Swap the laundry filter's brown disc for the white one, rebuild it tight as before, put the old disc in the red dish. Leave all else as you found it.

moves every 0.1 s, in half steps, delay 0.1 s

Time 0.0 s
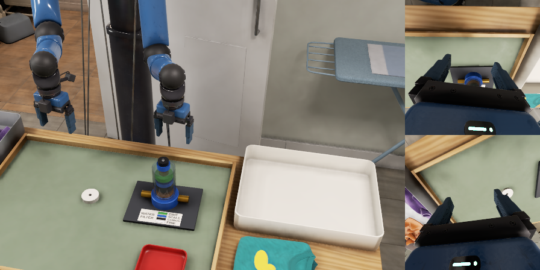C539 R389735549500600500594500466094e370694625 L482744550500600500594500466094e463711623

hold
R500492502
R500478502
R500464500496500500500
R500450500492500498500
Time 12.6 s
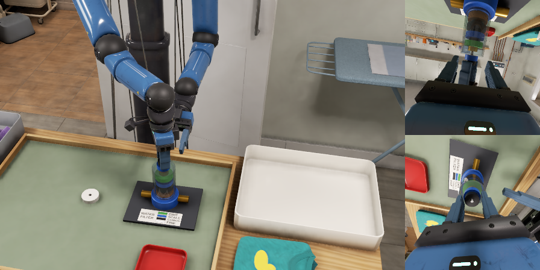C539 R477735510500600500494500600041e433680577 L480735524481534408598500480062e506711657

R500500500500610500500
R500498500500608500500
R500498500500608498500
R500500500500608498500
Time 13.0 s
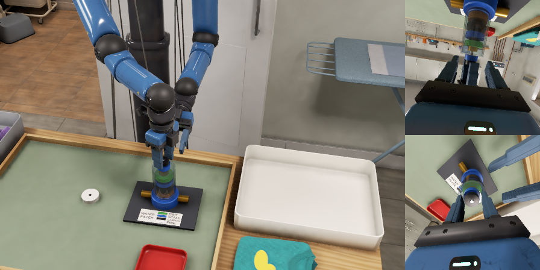C539 R477735510500600500570500571041e433680577 L480735524481534408598500480062e506711657

R498500500500610500500
R500500500500610500500
R500500502500610500500
R500500502500608500500
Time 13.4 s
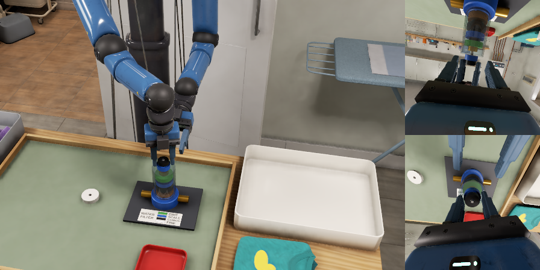C539 R477735510500600500600500495041e433680577 L480735524481534408598500480062e506711657

R500498500500608500500
R500498500500608500500
R500500500500610500500
R500500500500610500500
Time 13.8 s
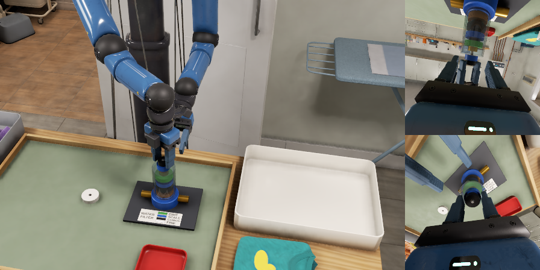C539 R477735510500600500563500423041e433680577 L480735524481534408598500480062e506711657

R500498500498608500500
R500498500498608500500
R500500502500584500500
R500500502500540500500
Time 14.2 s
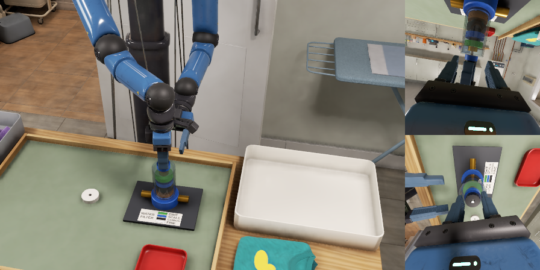C539 R477735510500600500493500400041e433680577 L480735524481534408598500480062e506711657

hold
R500500500
hold
R500500500500500500460
hold
R500498500
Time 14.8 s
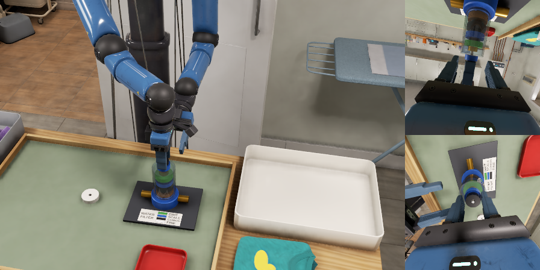C539 R477735510500600500488500401041e433680577 L480735524481534408598500480062e506711657

hold
hold
hold
R500498502500474500500
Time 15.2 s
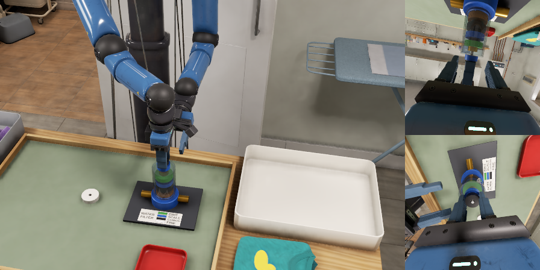C539 R477735510500600500488500401031e433680577 L480735524481534408598500480062e506711657

R498498502500430500500
R498498502502402500500
R498498502502394500500
R498498500500390500500
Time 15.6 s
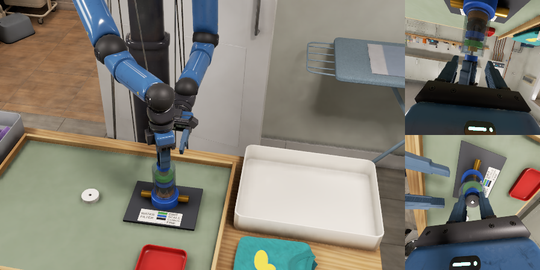C539 R477735510500600499552499414031e433680577 L480735524481534408598500480062e506711657

R500498500502390500500
R500498500502392502500
R500498500500392502500
R500498500500390502500
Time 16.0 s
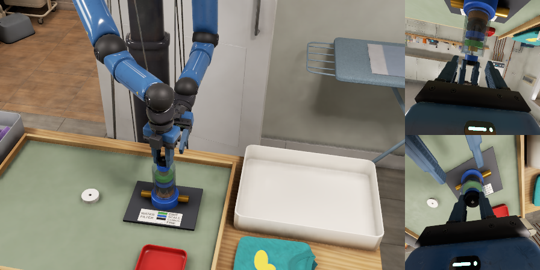C539 R477735510501600500598499481031e433680577 L480735524481534408598500480062e506711657

R500498500500390502500
R500498500500390502500
R500498500500390502500
R500498500500390502500
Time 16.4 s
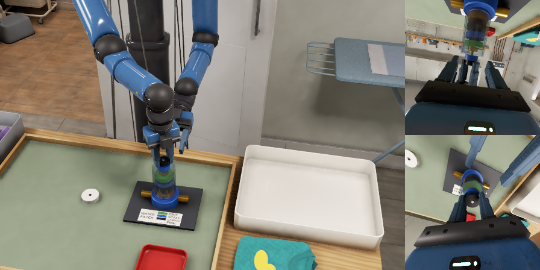C539 R476735510501600500580499560031e433680577 L480735524481534408598500480062e506711657

R500498500500390502500
R502498500498392502500
R502498500498392500500
R502498500500390500500
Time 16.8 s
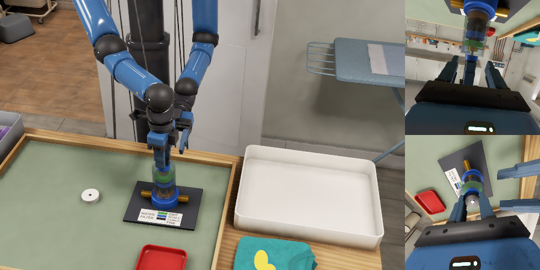C539 R476735510500600500509500600031e433680577 L480735524481534408598500480062e506711657

R502498502500390500500
R502498502498390500500
R502498502500390500500
R502498502500390500500
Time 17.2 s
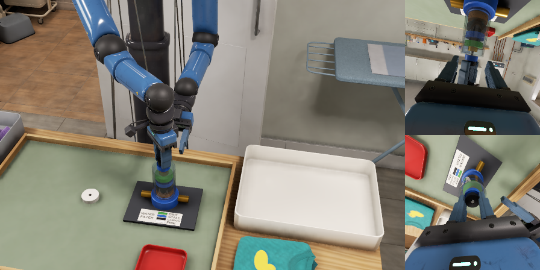C539 R476735510500600500431500573031e433680577 L480736524481535408598500480062e506711657

R502498502500392500500
R502498502500392500500
R500498502500390500500
R500498502500416500500
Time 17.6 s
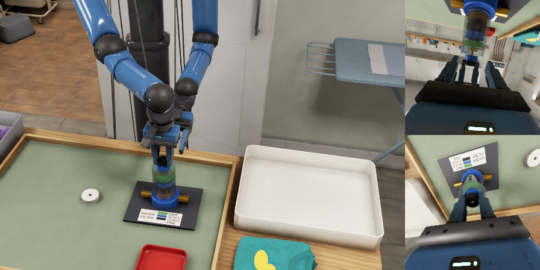C539 R476735509500600500400500498031e433680577 L480735524481535408598500480062e506711657

R500498502500460500500
hold
hold
R500498502500500500510
hold
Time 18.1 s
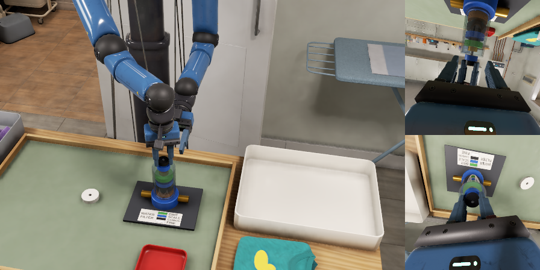C539 R477735509500600500402500481031e433680577 L480735524481535408598500480062e506711657

hold
hold
R500500502500508500500
R500500500500546500500
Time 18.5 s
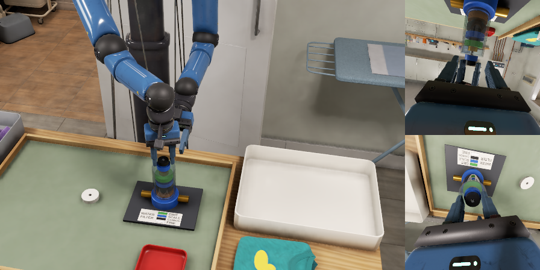C539 R477734510500600500401500483041e433680577 L480735524481534408598500480062e506711657

R500500500500588500500
R500500500500606500500
R500500500500608500500
R500498500500610500500
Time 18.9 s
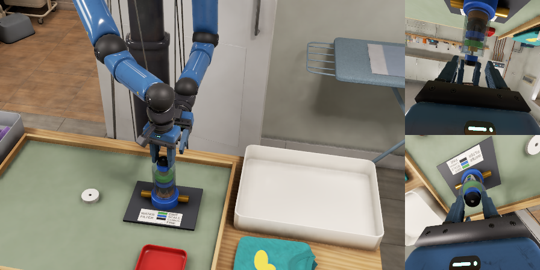C539 R477735510500600500416500554041e433680577 L480735524481534408598500480062e506711657

R500498500500610500500
R500500502500608500500
R498500502498608500500
R500500500498610500500
